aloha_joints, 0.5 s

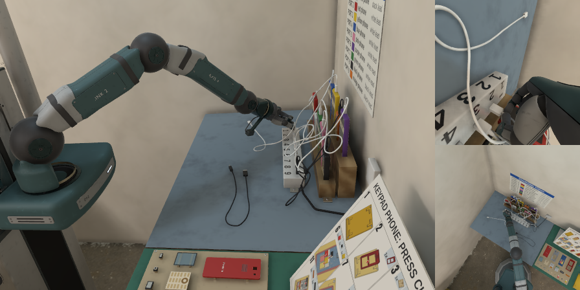R joints -40 60 74 -12 -76, 679 482 66, 84 -6 -54, -3 99 -14, 0, tips 18 37 106, 19 53 108, 7 45 65. Torso joints 623. Base. Camera 611 -655 606, -17 87 -46, 99 13 -11
[-0.698, 1.045, 1.284, -0.214, -1.324, 0.00, 0.018, 0.037, 0.106, 0.019, 0.053, 0.108, 0.007, 0.045, 0.065, 0.623, 0.000, 0.000, 0.000]

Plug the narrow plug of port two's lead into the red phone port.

[-0.743, 0.931, 1.460, -0.273, -1.306, 0.05, 0.017, 0.032, 0.107, 0.018, 0.062, 0.108, 0.006, 0.044, 0.071, 0.623, 0.000, 0.000, 0.000]
